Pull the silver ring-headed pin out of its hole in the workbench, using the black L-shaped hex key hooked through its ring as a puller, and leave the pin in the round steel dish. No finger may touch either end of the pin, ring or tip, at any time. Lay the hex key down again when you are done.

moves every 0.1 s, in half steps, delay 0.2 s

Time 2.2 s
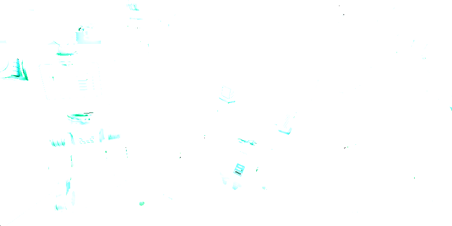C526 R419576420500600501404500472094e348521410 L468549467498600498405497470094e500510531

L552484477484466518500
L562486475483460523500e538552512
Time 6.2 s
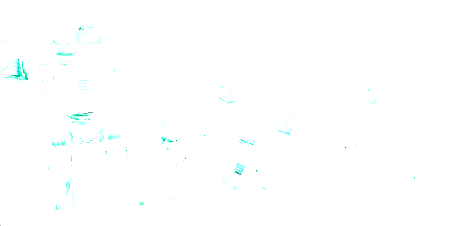C526 R419576420500600501404500472094e348520410 L501623380500600500588500452054e504570452

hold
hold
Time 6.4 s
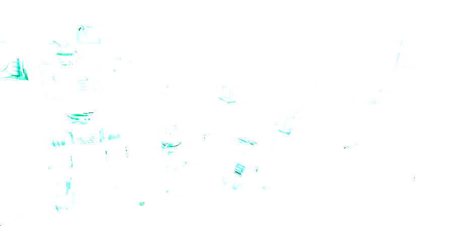C526 R419576420500600501404500472094e348520410 L502627380500600500588500452032e504572453

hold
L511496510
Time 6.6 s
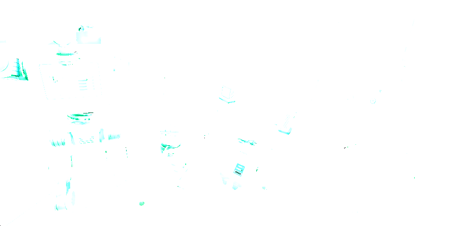C526 R419576420500600501404500472094e348520410 L501628380500600500588500452032e504572453

L521494520
L535496535500502500500
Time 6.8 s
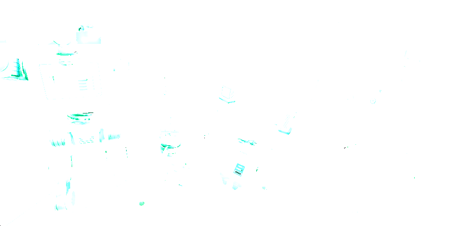C526 R419576420500600501404500472094e348520410 L501627380500600500588500452032e504572453

L541500544
L536504541500502502500
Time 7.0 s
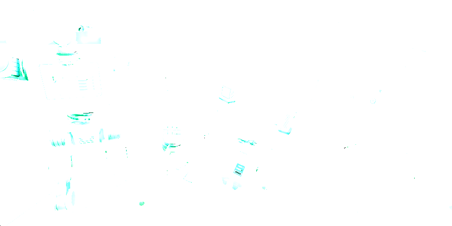C526 R419576420500600501404500472094e348520410 L504627382500600500588500452032e506572455

L525504527
L513502511
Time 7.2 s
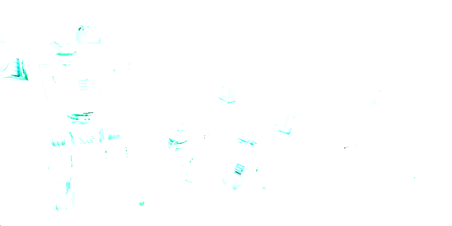C526 R419576420500600501404500472094e348520410 L508627387501600500587499451032e510572460

hold
hold
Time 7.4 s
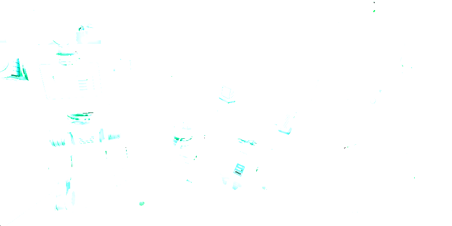C526 R419576420500600501404500472094e348520410 L511627390500600500587500450032e513572463

hold
L506498507
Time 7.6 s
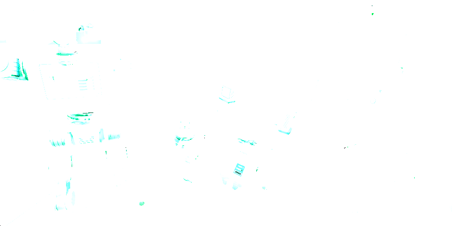C526 R419576420500600501404500472094e348520410 L512627390500600500587500450032e513572463

L512498514
L523498525500502500500
L530500532
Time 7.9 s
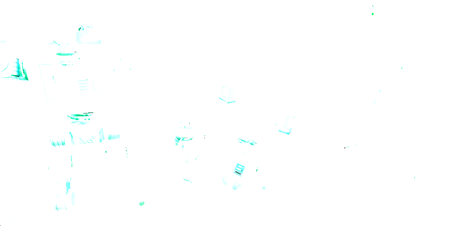C526 R419576420500600501404500472094e348520410 L512627391500600500587500450032e513572463

L527502528
L517504519
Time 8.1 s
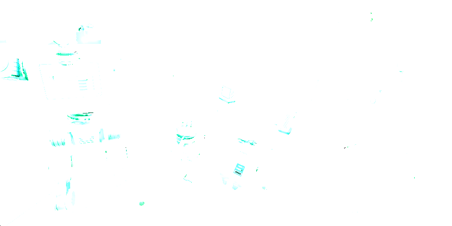C526 R419576420500600501404500472094e348520410 L514627392500600500587500450032e515572466

L508502508
hold
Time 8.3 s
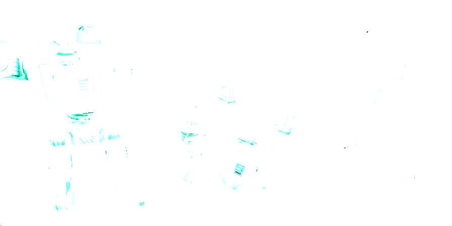C526 R419576420500600501404500472094e348520410 L518627396500600500586500450032e517572469

hold
hold
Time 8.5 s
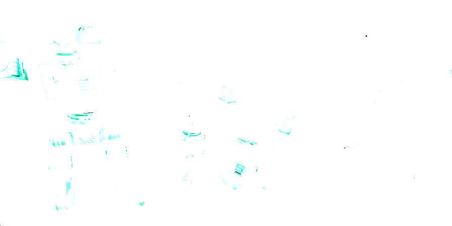C526 R419576420500600501404500472094e348520410 L519627398500600500586500450032e517572470

L500506500500502500500
L502512500500502500468
L502512500
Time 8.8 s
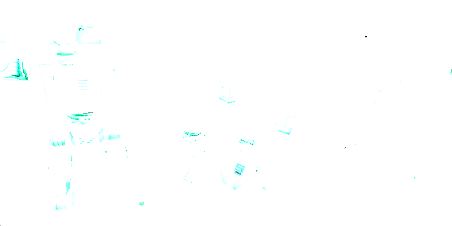C526 R419576420500600501404500472094e348520410 L519627398500600500586500450032e517572470

hold
hold
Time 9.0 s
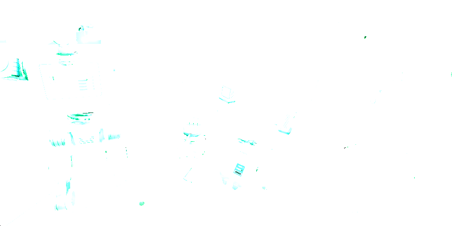C526 R419576420500600501404500472094e348520410 L519629398500600500586500449032e517573470

hold
hold
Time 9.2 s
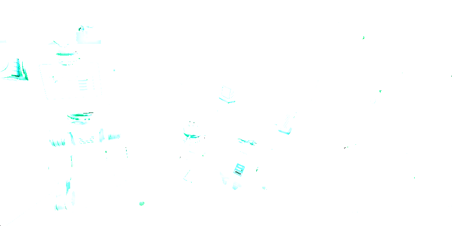C526 R419576420500600501404500472094e348520410 L519629397500600500586500449027e517573470

L500498500
L500486500502500500500
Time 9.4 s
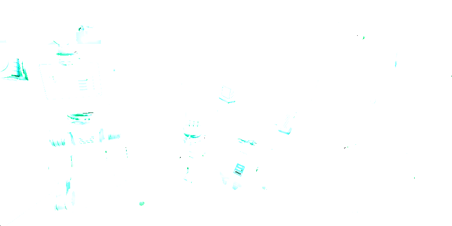C526 R419576420500600501404500472094e348520410 L519629397500600500586500449005e517573470

L499470502503500497500
L496450509507500496500
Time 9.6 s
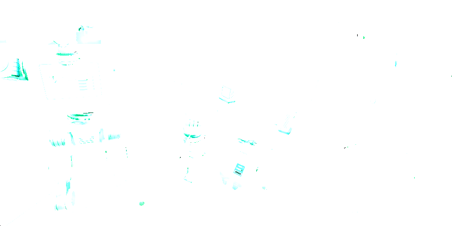C526 R419576420500600501404500472094e348520410 L519629398500600500586500449005e517573470

L491438523513500493500
L481448548518498490500
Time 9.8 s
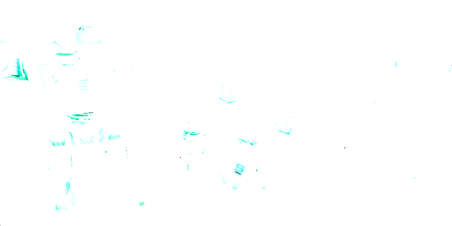C526 R419576420500600501404500472094e348520410 L519625398501600502586500449005e517572470

L470466571523498486500e514478523
L463478587526498488500e515484529
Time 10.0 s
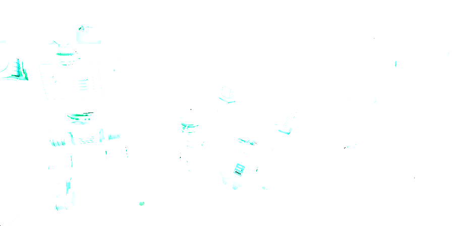C526 R419576420500600501404500472094e348520410 L518619400503600505586500449005e517569469

L459484594528498487500e515476529
L459488594528496487500e514464525
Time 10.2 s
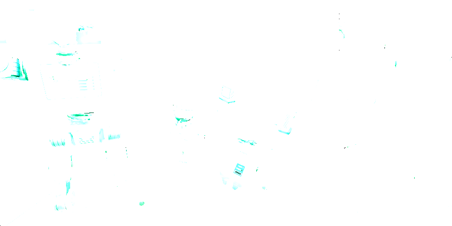C526 R419576420500600501404500472094e348521410 L514615410510598515586499449005e519567472

Re500502500 L461494587526496488500e509462519
Re502502500 L469512569520498491500e505474511
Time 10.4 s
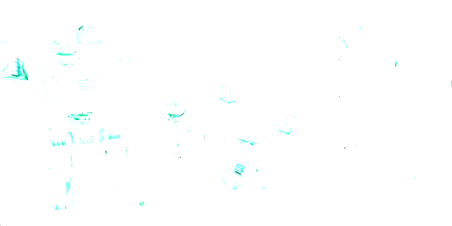C526 R419576420500600501404500472094e348520410 L510614420515596525586499450005e521564475

L479530548515498494500e501488504
L489536523e500500500
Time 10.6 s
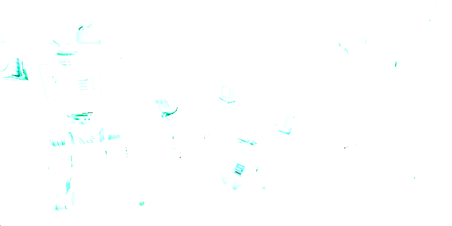C526 R419576420500600501404500472094e348520410 L506613429520592533587499451005e522560478

L496530507502500500500
L499518502
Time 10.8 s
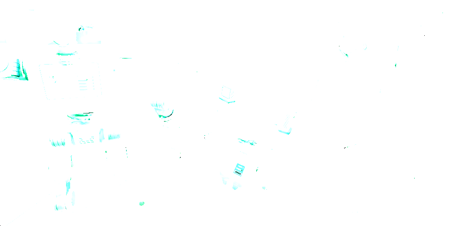C526 R419576420500600501404500472094e348521410 L504617433521590538587500451005e522559478

L500506500
hold
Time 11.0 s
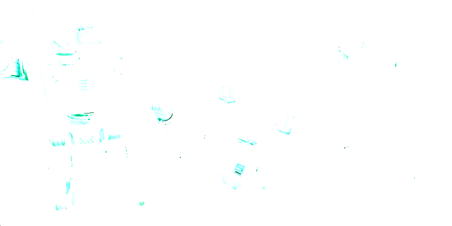C526 R419576420500600501404500472094e348521410 L504620434521590538587500451005e522559478

hold
L511502493
L521502487500502500500
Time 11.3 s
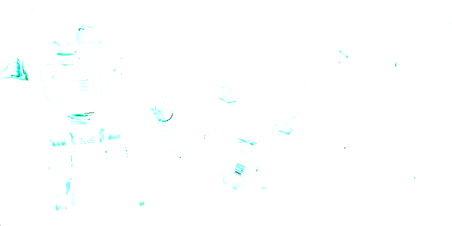C526 R419576420500600501404500472094e348521410 L504620434521590538587500451005e522560478

L527502483
L529500483
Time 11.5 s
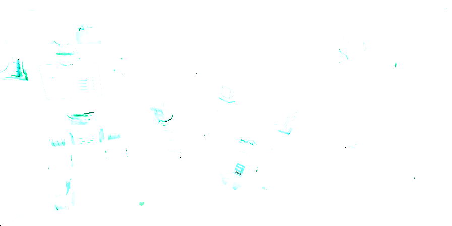C526 R419576420500600501404500472094e348521410 L505620433521590538587500451005e522560478

L527498485
L524492488500500498500
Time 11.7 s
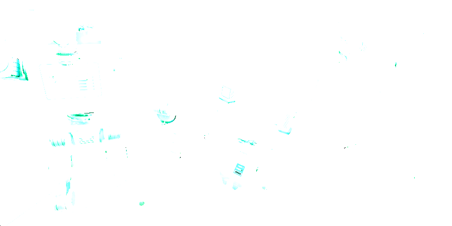C526 R419576420500600501404500472094e348521410 L508621431521590538587500451005e522560477

L515478492
L505464497497500497500e500478502
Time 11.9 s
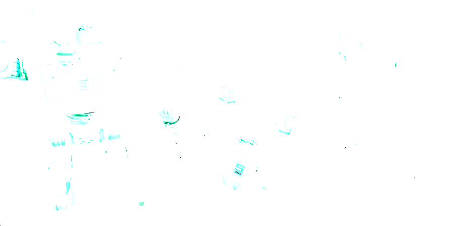C526 R419576420500600501404500472094e348521410 L511620430521590538587501451005e521560477

L500446498496500493500e499460506
L498432500493500487500e495442505
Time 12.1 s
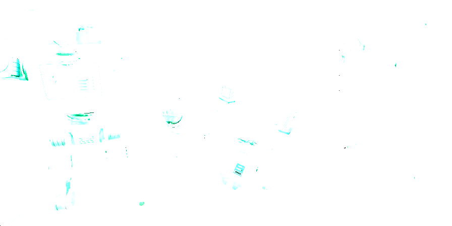C526 R419576420500600501404500472094e348521410 L513619429522590538587500451005e521559477

L496422501492500485500e494440510
L499416502492500485500e493438512
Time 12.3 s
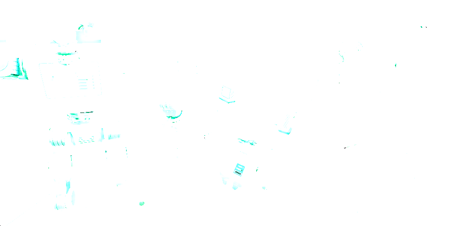C526 R419576420500600501404500472094e348520410 L513613429524590536587497451005e521555477

L513426513494506485500e498450525
L532438523495510487500e505468540
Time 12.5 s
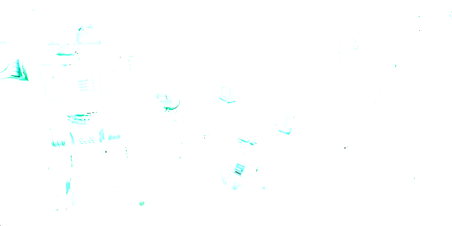C526 R419576420500600501404500472094e348521410 L512605429529590533586490451005e521548478

L554460538498516492500
L571480549503522495500
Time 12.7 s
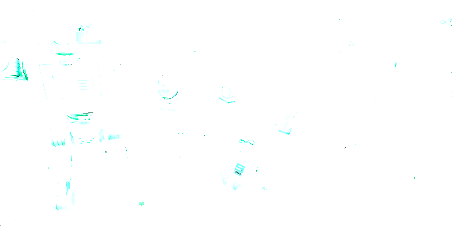C526 R419576420500600501404500472094e348521410 L514596430535589530585484449005e520543481

L581494555505526497500
L581496555505526497500
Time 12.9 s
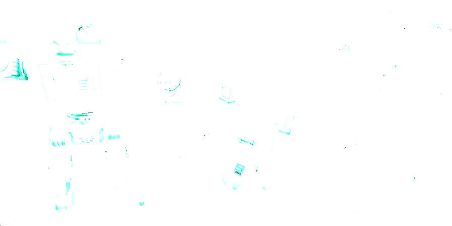C526 R419576420500600501404500472094e348521410 L517592432539588528582481447005e522541487

L581498557505526495500
L581498555503524495500
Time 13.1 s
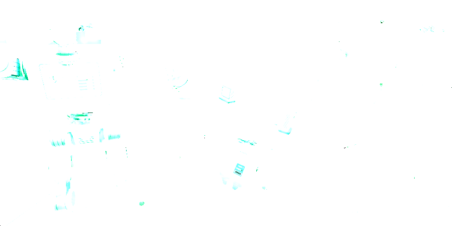C526 R419576420500600501404500472094e348521410 L526591438542587525577480439005e524544495

L579498553503524497500
L579500553505526497500
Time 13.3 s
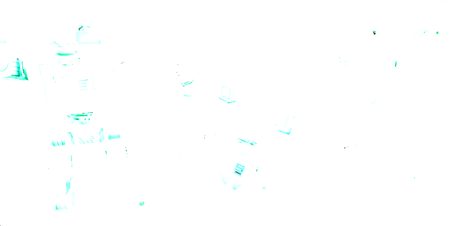C526 R419576420500600501404500472094e348521410 L535590444546586522570480432005e526549504

L569506547505522495500
L554516536503518495500
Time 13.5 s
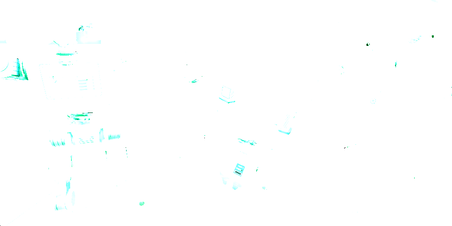C526 R419576420500600501404500472094e348521410 L546590451549585518562480424005e526554513

L531522519501512498500
L512524507
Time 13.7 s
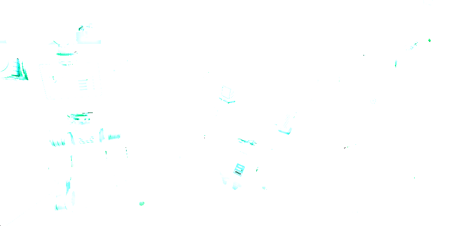C526 R419576420500600501404500472094e348521410 L552591455551584515556480420005e526559519

L502516501
hold
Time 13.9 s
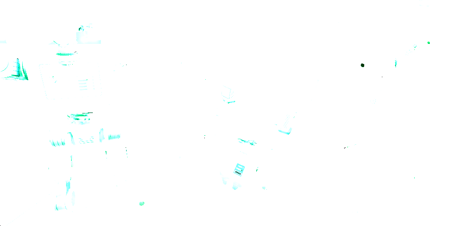C526 R419576420500600501404500472094e348521410 L558593459553584512550480416005e525562523

hold
hold
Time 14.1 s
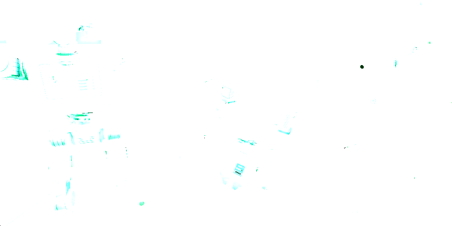C526 R419576420500600501404500472094e348521410 L558595459554583512550480416005e525562523

hold
hold
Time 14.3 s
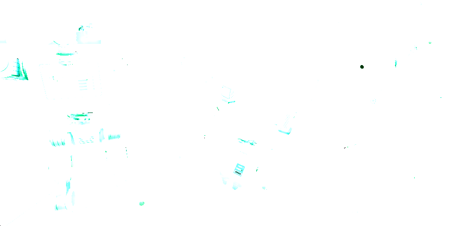C526 R419576420500600501404500472094e348521410 L558596459554583512550480416005e525562523

hold
hold
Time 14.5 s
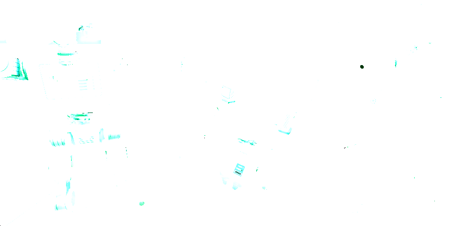C526 R419576420500600501404500472094e348521410 L558595459554583512550480416005e525562523

hold
hold
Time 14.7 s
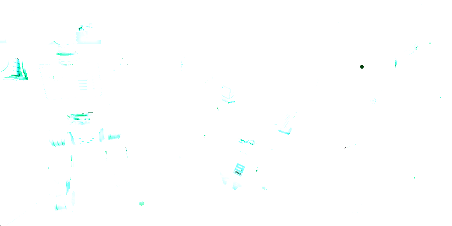C526 R419576420500600501404500472094e348521410 L558595459554584512550480416005e525562523

L500512500
L498524500
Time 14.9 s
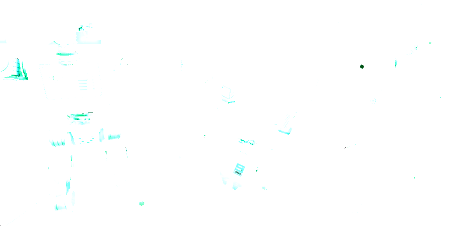C526 R419576420500600501404500472094e348521410 L558595459554584512550480416005e525562523

L488528495
L478524487
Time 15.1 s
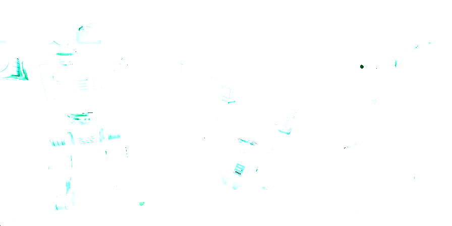C526 R419576420500600501404500472094e348521410 L558596459554584512550480416005e525562523

L469518481
L462518478
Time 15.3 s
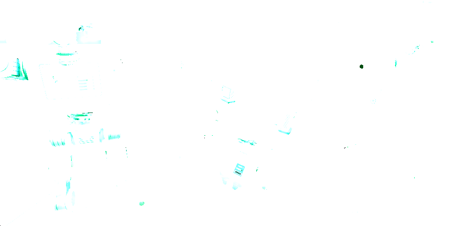C526 R419576420500600501404500472094e348521410 L557599459554583512550480416005e525562523

L461520476502500501500
L463526476505500505500
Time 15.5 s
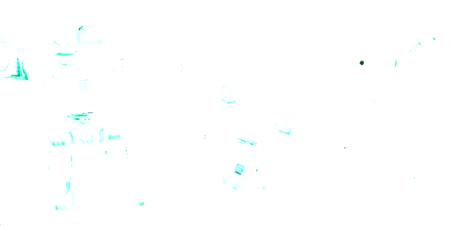C526 R419576420500600501404500472094e348521410 L554602457554583513550480416005e525561522

L470532478510500508500
L475536481515500511500
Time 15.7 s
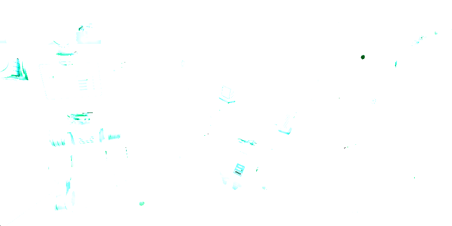C526 R419576420500600501404500472094e348521410 L549604454554583513550481416005e526560519

L482538484517500510500e502474446
L485536487517500510500e501480451
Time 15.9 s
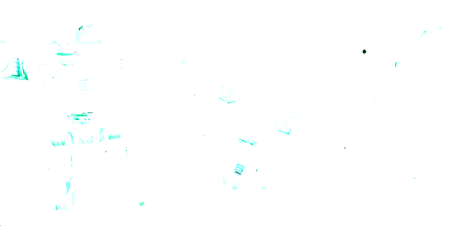C526 R419576420500600501404500472094e348521410 L546607452551584516551486415005e526558514

L484524502510500508500e499492480
L481514517505500505500e501506504
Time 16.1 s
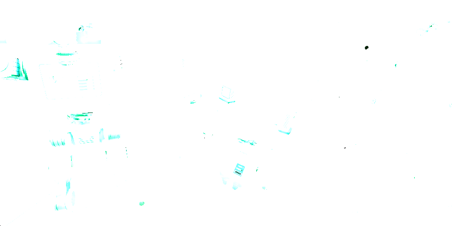C526 R419576420500600501404500472094e348521410 L544612450548585522551493414005e527555509

L480504527e501518522
L477500534
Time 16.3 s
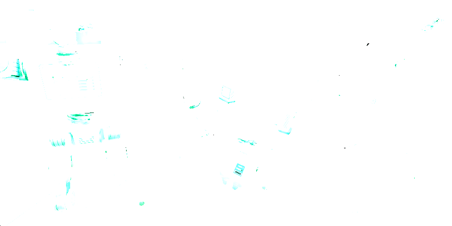C526 R419576420500600501404500472094e348521410 L542615450545585526551499414005e527554506

L481494533
L484484527
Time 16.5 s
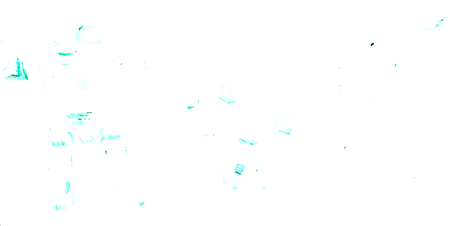C526 R419575420500600501404500472094e348520410 L540615452545585527552500414005e527556508

L489464515
L497446505
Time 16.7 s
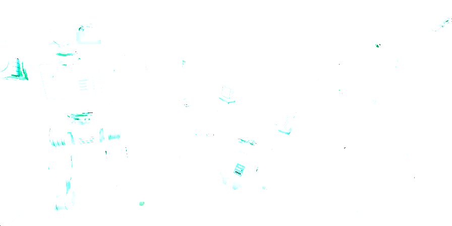C526 R419576420500600501404500472094e348521410 L538615456545585527551500414005e527557512

L500450500
L500466500
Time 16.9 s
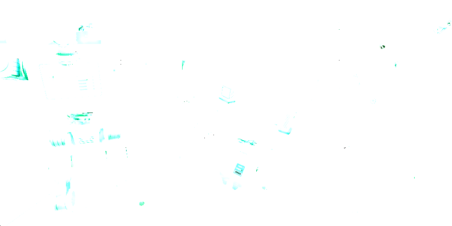C526 R419576420500600501404500472094e348521410 L536611458545585527551500414005e527558514

L500482500
hold
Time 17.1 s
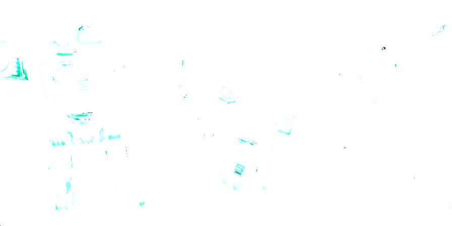C526 R419576420500600501404500472094e348521410 L536605458545585527551500414005e526558515

hold
hold
